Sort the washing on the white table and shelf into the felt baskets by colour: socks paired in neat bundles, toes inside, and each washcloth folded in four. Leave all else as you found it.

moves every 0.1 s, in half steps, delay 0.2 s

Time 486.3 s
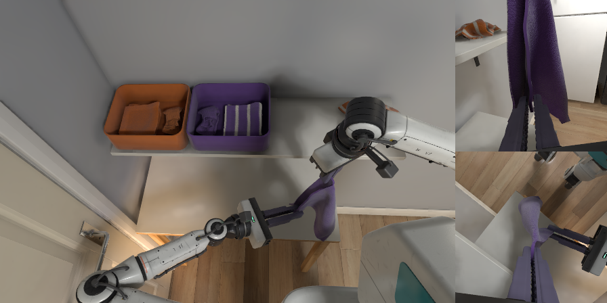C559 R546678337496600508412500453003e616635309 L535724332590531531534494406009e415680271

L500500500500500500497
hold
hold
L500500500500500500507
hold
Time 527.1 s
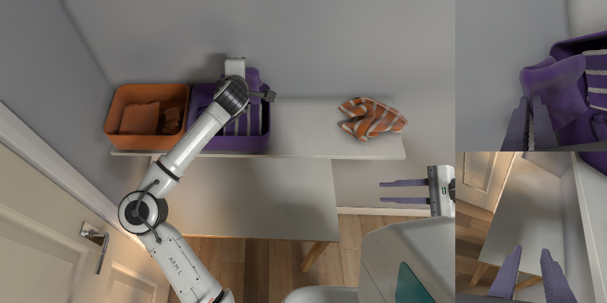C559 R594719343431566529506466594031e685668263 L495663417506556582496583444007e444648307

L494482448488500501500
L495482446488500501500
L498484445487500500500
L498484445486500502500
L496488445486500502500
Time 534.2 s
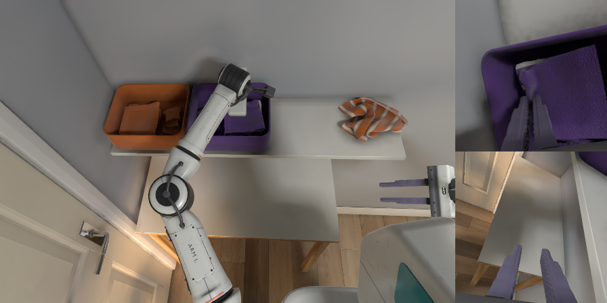C559 R594719343431566529506466594031e685668263 L494694412503588547494547412007e457653317

hold
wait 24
L501502503502500501513
L501502503500500500500
hold
hold
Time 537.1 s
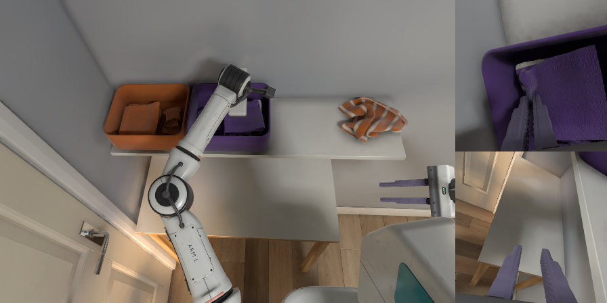C559 R594719342431566529506466594031e685668263 L494694412503588547494547412007e457653317

hold
L498500499
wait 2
L500498500
L501490498
L499480497502500501500
L500468496
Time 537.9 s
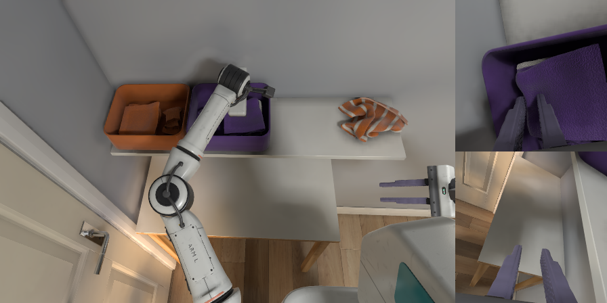C559 R594719343431566529506466594031e685668263 L494694412503588547494547412020e457653317

L499460493503500499500
L498460490504500500500
L496462485504500500500
L496464480505500498500
L494464479507500499500
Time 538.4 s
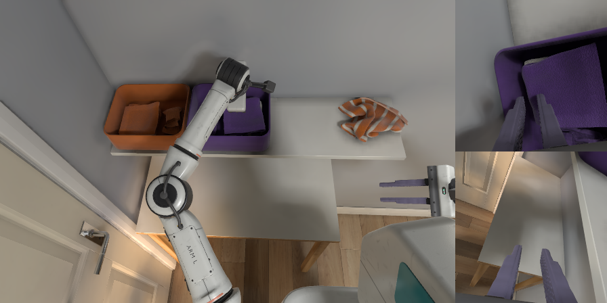C559 R594719343431566529506466594031e685668263 L494685410503587550494550413020e455649315

L493464479506500501500
L493464479504500500500e481482480
L494464479505500498500
L494466479507500499500
L496470480504500500500
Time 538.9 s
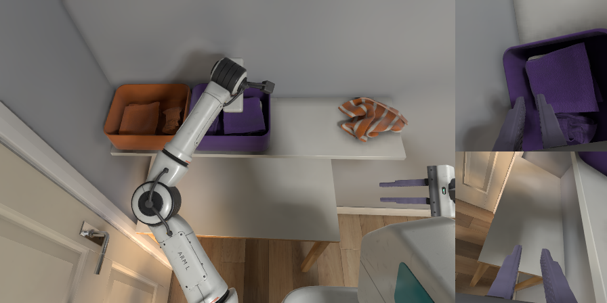C559 R594719343431566529506466594031e685668263 L492674404504584555494555417020e449645310

L494472484504500500500
L497478488
L498484490503500499500
L498492495
hold
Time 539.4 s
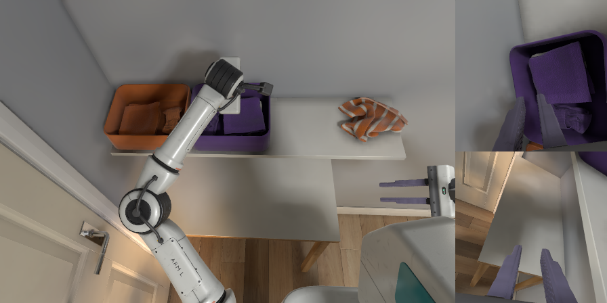C559 R594719343431566529506466594031e685668263 L491667400504581559494559419020e446644306

hold
R505492503497506501500 L501502485497500496500
R511482505497512501500 L500502467495502493503
R517472506495516502500 L498500450493504488500
R522466509494520504500 L498502439490506484500
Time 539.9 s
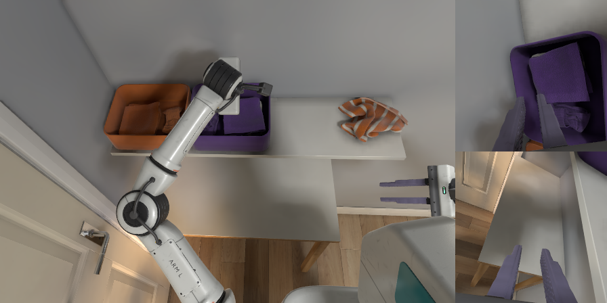C559 R595718343431566530509467594031e685668261 L491666397506581558495558419020e444644305

R523466511493522501500 L499502433489508481500
R523464511493522501500 L499502433489506481500
R522464509492522503500 L498502435488506483500
R522466509494524504500 L499502433488506483500
R523466511495524502500 L499502433489506481503
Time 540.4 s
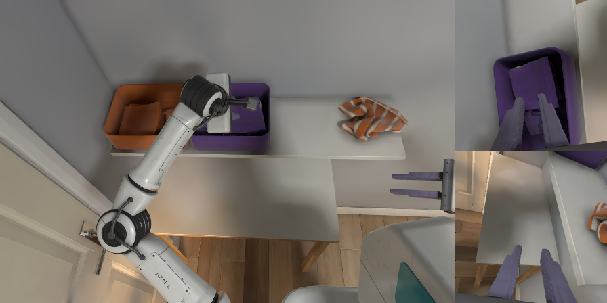C559 R601708346437567539528473592031e686667257 L491667380522584550500551414023e433649296

R523466511493522501500 L500504436487506480504e468518465
R524466510492522503500 L501520443485508480500e470522466
R524464510492522503500 L504536451485508480505
R524464510493522501500 L504546455486508478500
R523468511495522502500 L505548458486508478500
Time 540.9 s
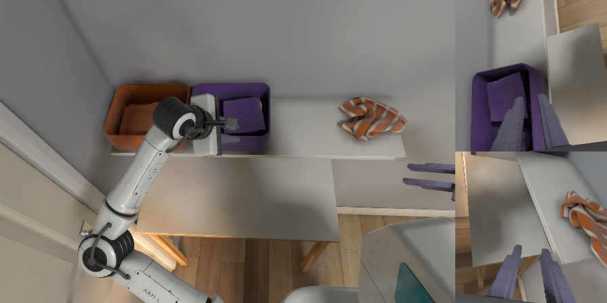C559 R608699348445568548549480585031e686666255 L491670362540583539502541409028e424656286

R521474517494522504500 L505548458486508478500
R519482525492522503503 L505548458486508478503
R514488531493522501500e493476519 L505548458484508477500
R513490533493522501500e491470518 L504548460484508477500
R515490534495524502500e490474520 L505550467486508478500
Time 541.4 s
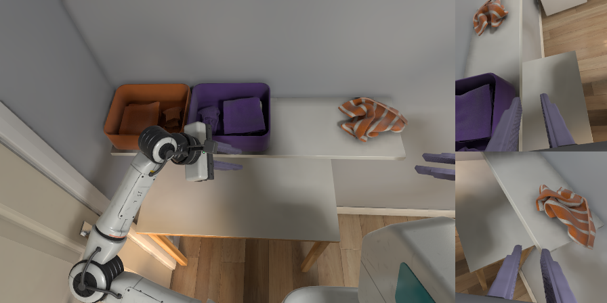C559 R614692353454571554566487574031e685662257 L492683350560576525503529404031e417667275

R515492534495524502504 L506554474488508479500
R515494534492522503500 L508558484488508479500
R515492534492522503500 L506560492488508479500
R515492534495522502500 L505558494488508479500
R515492534495522502500 L506558492487506480500
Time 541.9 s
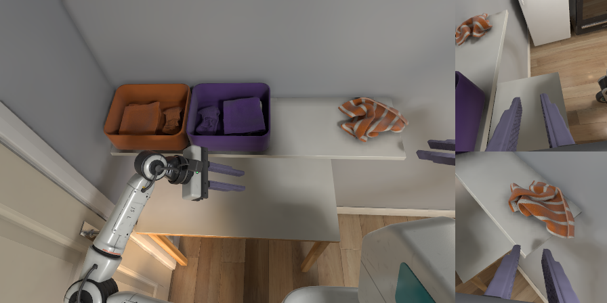C559 R618689363465574557581493558035e682655264 L494698343576564511500516401031e414673268

R516492532493524501503 L506560492487506480500
R516492532492524503500 L505558494489506481500
R512494530495520502500 L504552495491506482500
R512494526496516500500 L505544494492506485500
R511494519497514501500 L504536495492504489500
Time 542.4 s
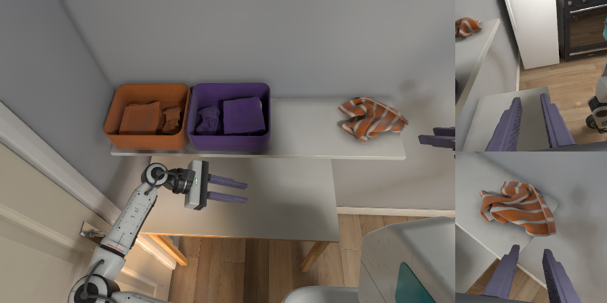C559 R622687372476577559592499539038e678649271 L495714341587548499496505400031e415676271

R507496512497510501500 L504526497495502493500
L501514498497502496500
R499500502500502500500
L500498500500500500500
hold
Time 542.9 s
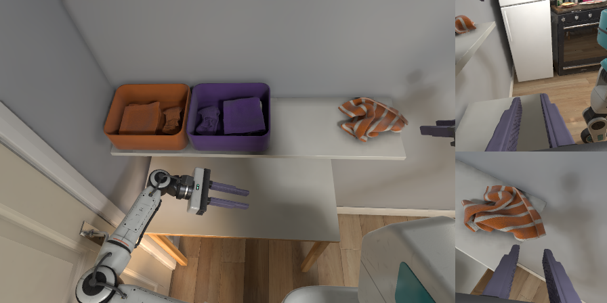C559 R623686375481579559595500531038e676647274 L496721340591541494493500400031e416678274

R501500503500498500500 L500500500
R502508510500494500500
R502516519500488500503
R501524530498480499500
R502530537498476499504
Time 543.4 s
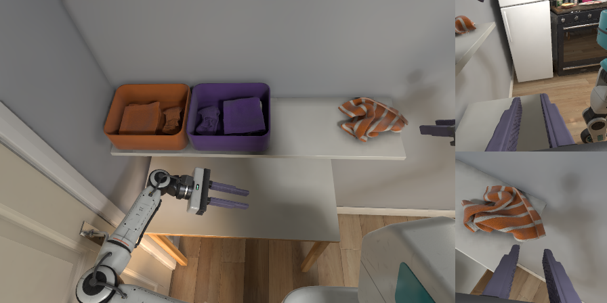C559 R624687377479579558594500534038e676648275 L496721340591541494493500400031e416678273

R501532538500474500500
R504530538500474500500e485510531
R504530538498476499500e480510537
R501530538499476497503
R501530534499476497500
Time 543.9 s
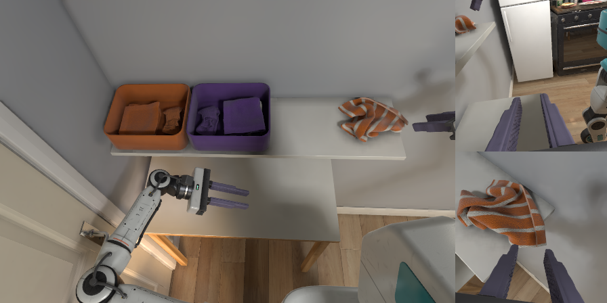C559 R625695387467580550584500555042e672652284 L496721340591541494493500400031e416678273

R504524529500480500500
R503518521500486500500
R501514516501490498500
R500508509501494498500
hold
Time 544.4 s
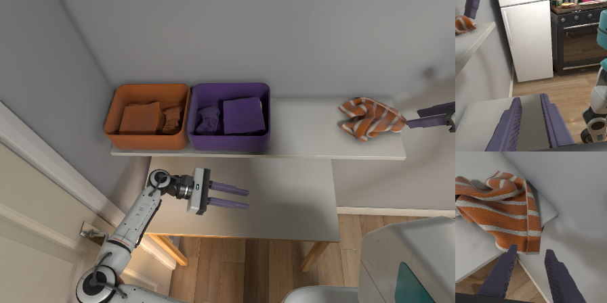C559 R625702395459581543572500569045e666656293 L496721340591541494493500400031e416678273

hold
hold
R502500501
R498498504
R489496508
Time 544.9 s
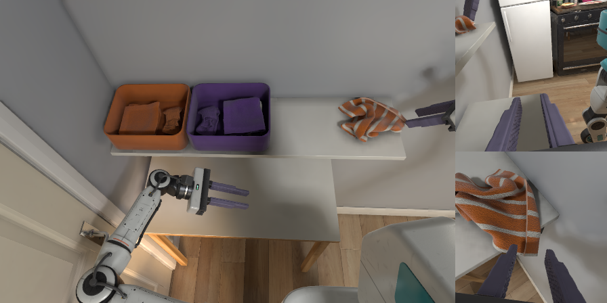C559 R625703396459581542571500570045e666657294 L496721340591541494493500400031e416678273

R480492515
R475490519
R472490522
R471488524
R471488524
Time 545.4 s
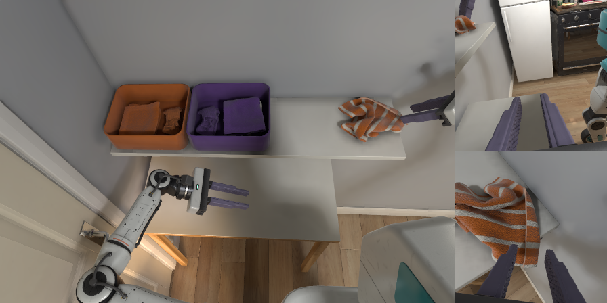C559 R620700400458581542571500570045e661656298 L496721340591541494493500400031e416678273

R471488524
R474496521
R481506517
R487516514
R491524509
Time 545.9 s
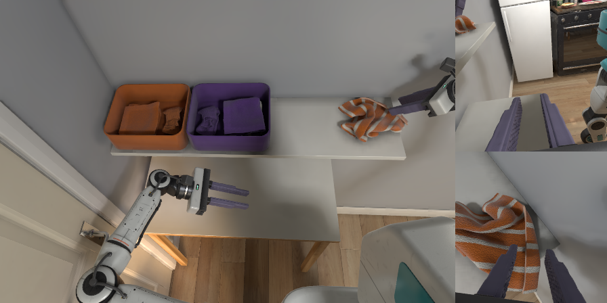C559 R612699406459581542571500570045e653655304 L496721340591541494493500400031e416678273

R495526506
R496520505
R497512501
R500506500
hold
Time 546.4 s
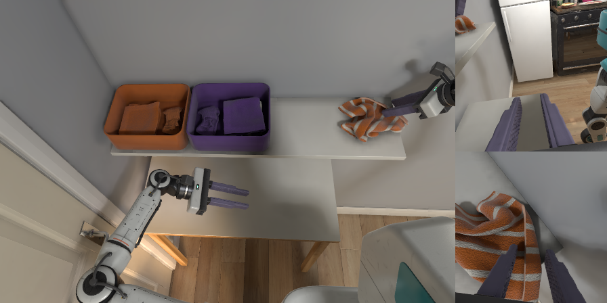C559 R611704407459581542571500570045e653657305 L496721340591541494493500400031e416678273

hold
R500500500500500500493
R501498503500500500484
R503498504
R503500504500500500475
R503500504
R503500504500500500492
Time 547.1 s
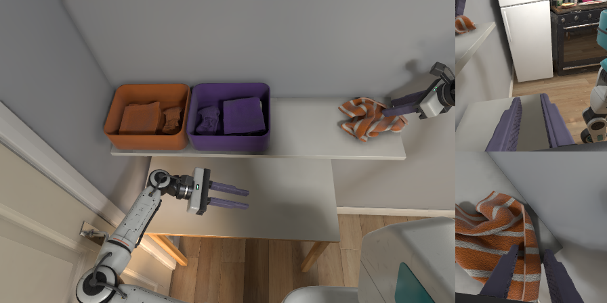C559 R611704408458581542571500570021e652658306 L496721340591541494493500400031e416678273

R503500504
R504500502
hold
R502500501
hold
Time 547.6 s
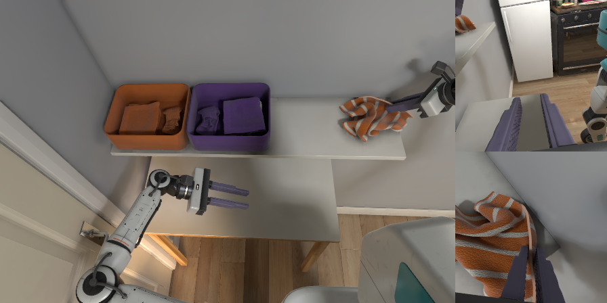C559 R612704409458581542571500570012e652658306 L496721340591541494493500400031e416678273

hold
hold
R504500495500500500503
R511500490
R518502486
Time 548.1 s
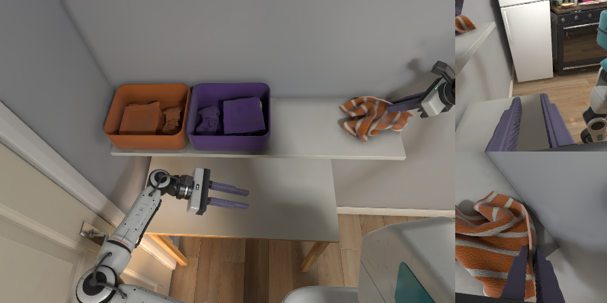C559 R612704408458581542571500570012e652658306 L496721340591541494493500400031e416678273

R519502485
R519504485
R519506485
R516506485
R511506490
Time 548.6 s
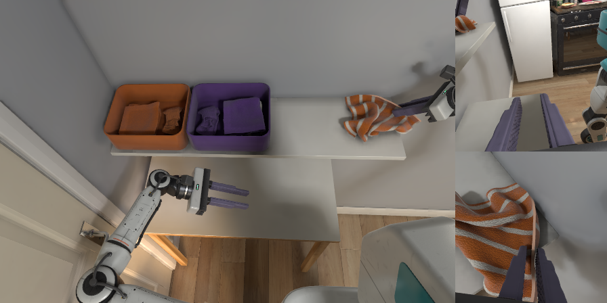C559 R617705404458580542571500570015e658658302 L496721340591541494493500400031e416678273

R507504495
R501502498
hold
hold
hold
hold
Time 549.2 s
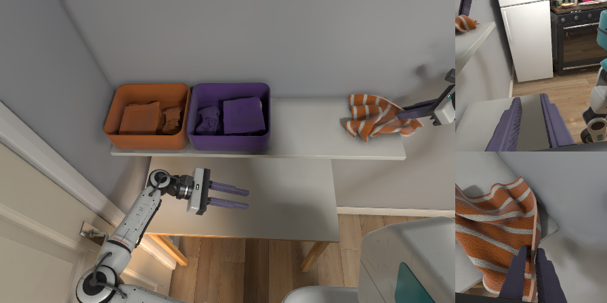C559 R619706403458581542571500570015e660658300 L496721340591541494493500400031e416678273

hold
R501496503500500500508
R505492504500500500510
R505490504
R501490503
R500492500
hold
R502500501
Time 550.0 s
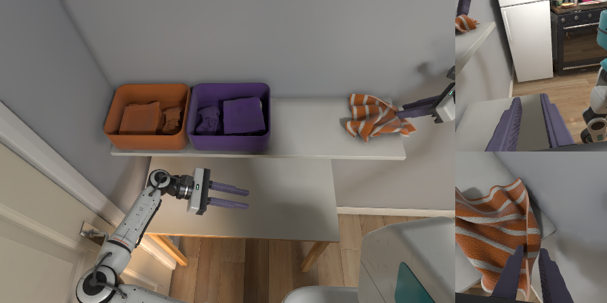C559 R619704403458581542571500570025e658658301 L496721340591541494493500400031e416678273

hold
hold
hold
hold
hold
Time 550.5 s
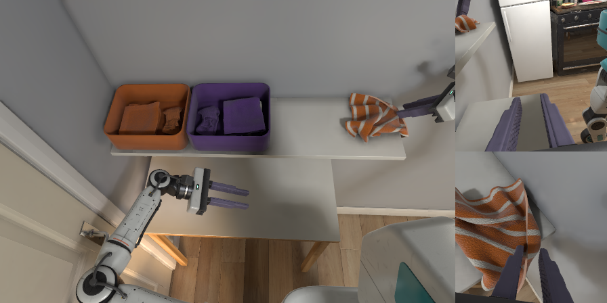C559 R619703404458581542571500570025e658658301 L496721340591541494493500400031e416678273

hold
hold
hold
R504500495
R510500489
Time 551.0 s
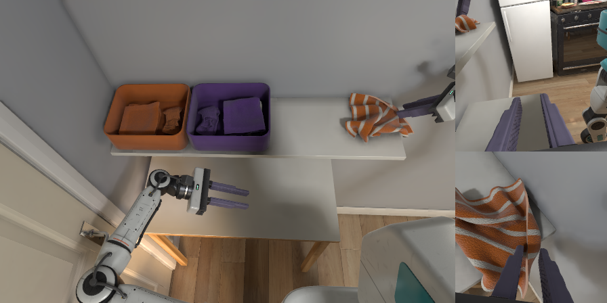C559 R619703404458581542571500570025e658658301 L496721340591541494493500400031e416678273

R513502486e514492485
R513504486
R515506487
R513508486
R511506487
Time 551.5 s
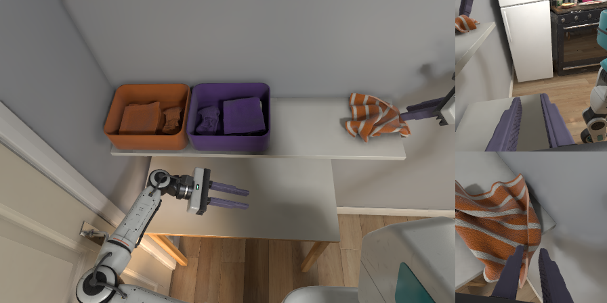C559 R622704401458581542571500570025e662657298 L496721340591541494493500400031e416678273

R509504491
R504502495
hold
hold
hold
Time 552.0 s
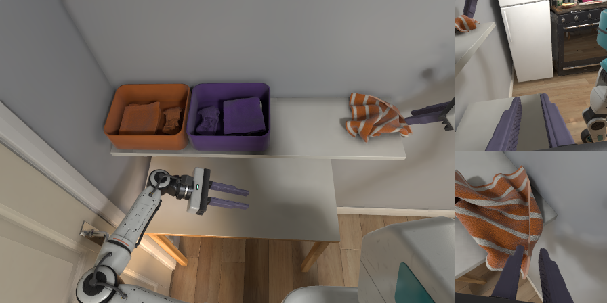C559 R625705398458581542571500570025e664658296 L496721340591541494493500400031e416678273

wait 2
R505508494499502506500
R511518490498502513500
R516522485496504518500
R517524484495504520500
R516526481497504521500
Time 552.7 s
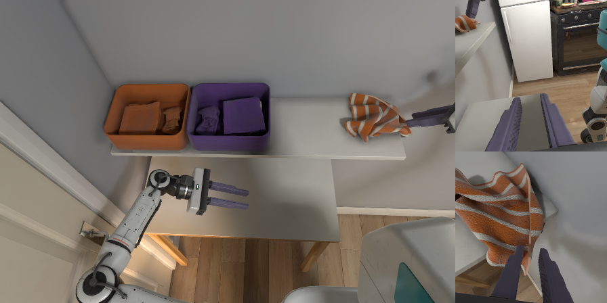C559 R627708396453578542572507569025e667661293 L496721340591541494493500400031e416678273

R518524482497504521500
R516520485497504516500
R511516490498504513500
R503510493498502508500
hold
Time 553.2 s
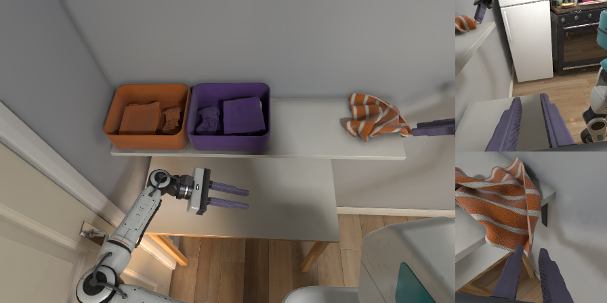C559 R631714392442570542572521566025e673668289 L496721340591541494493500400031e416678273

hold
R493508505
R484516510500500500496
R479522512
R478524514500500500494
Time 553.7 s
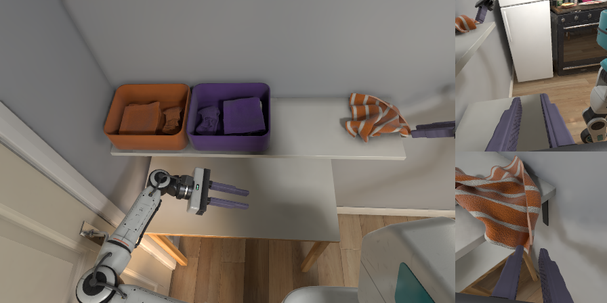C559 R629717393441569541572523565025e672669290 L496721340591541494493500400031e416678273

R480522513
R487516509
R493508505
hold
hold
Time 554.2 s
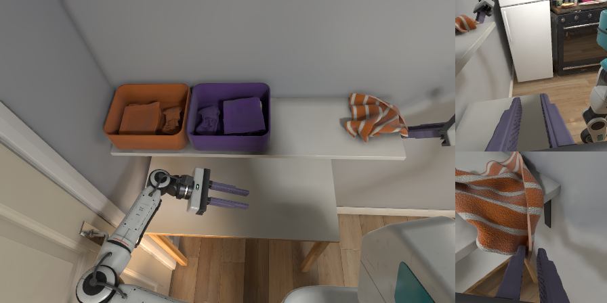C559 R625721395441569541572523565019e670671293 L496721340591541494493500400031e416678273

hold
R500500500500500500493
hold
hold
hold
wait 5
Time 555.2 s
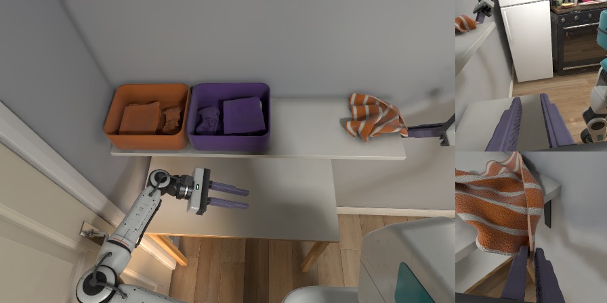C559 R625722395441569541572523565012e670671293 L496721340591541494493500400031e416678273

hold
R500500500500500500497
hold
hold
hold
R500500500500500500497
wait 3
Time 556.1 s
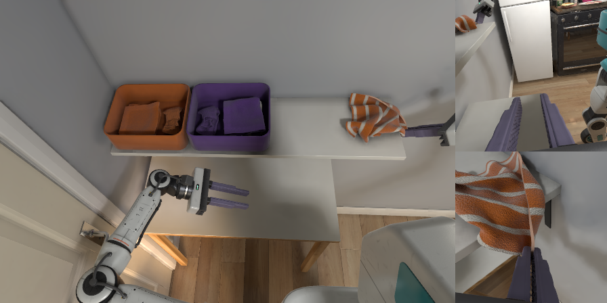C559 R625722395441569541572523565004e670671293 L496721340591541494493500400031e416678273

R500500500500500500497
hold
hold
R501490498504494495507
R504476497508488493500
R504464495511484490500
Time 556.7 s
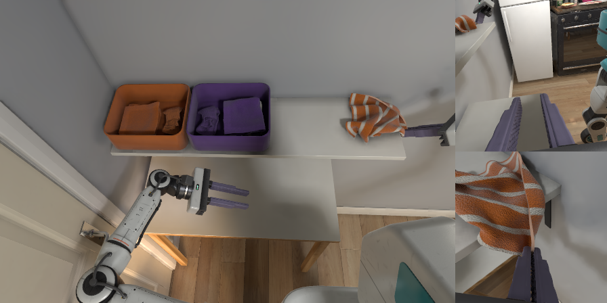C559 R625721395441569541571521567003e670671292 L496721340591541494493500400031e416678273

R504456495515480487500
R504454495516478485500
R504452497518476486500
R504454497518476486500
R504452495516478485500
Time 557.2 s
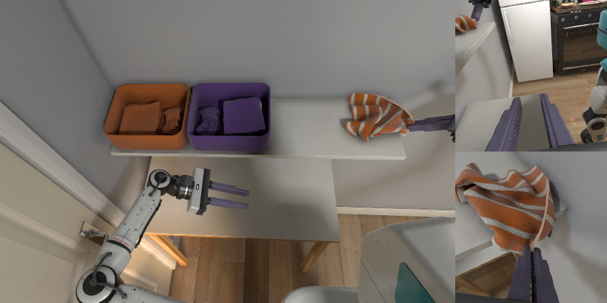C559 R626709394442571540558502581003e669667292 L496721340591541494493500400031e416678273

R501450494515480487500
R495448493515480487500
R489446490514480489500e494470499
R483440489512482488500e493468497 Le497494501
R479438488512484488500e494472499
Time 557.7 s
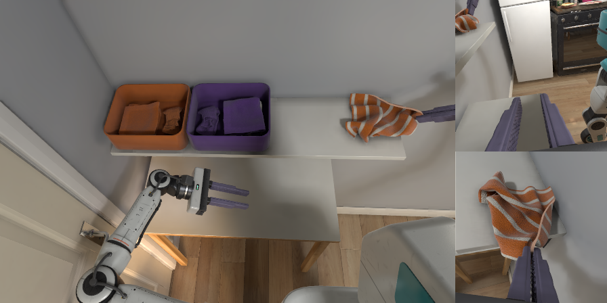C559 R626695392442572539540483590003e668660292 L496721340591541494493500400031e416678273

R477438487511482490500e491474500
R479440488511482490500
R480440490513482491500
R478438490513484491500
R479438488511484490500
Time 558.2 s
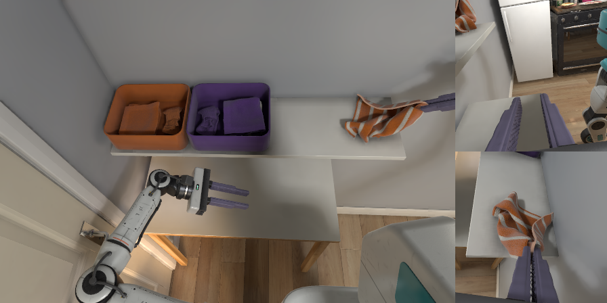C559 R620678389443573538523469592003e666653293 L496721340591541494493500400031e416677274

R479440488512482488500
R479440488511484490500
R474444481509490495500
R467450471504494500500
R465454467503496504500
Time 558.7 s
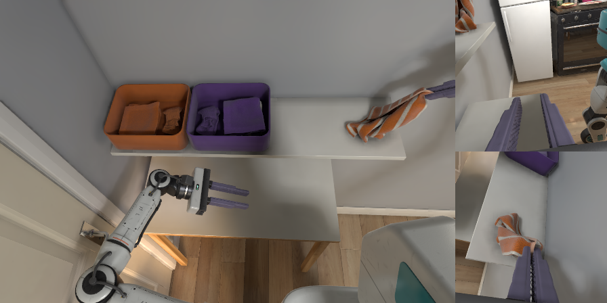C559 R614661385445574538507458591003e662646293 L496721340591541494493500400031e416677274

R464454469500498504500
R464454469499498506500
R463454466e495476487
R463456466500498504500
R463454466500496504500
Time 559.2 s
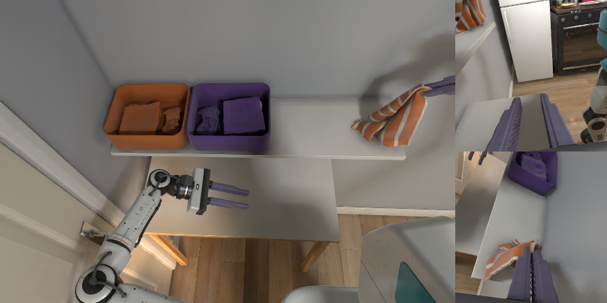C559 R604648376441572538506458590003e661641290 L496721340591541494493500400031e416677274

R462454468500496504500
R460458467
R458470462499500502500
R458482458496500500500
R460492454494500499500
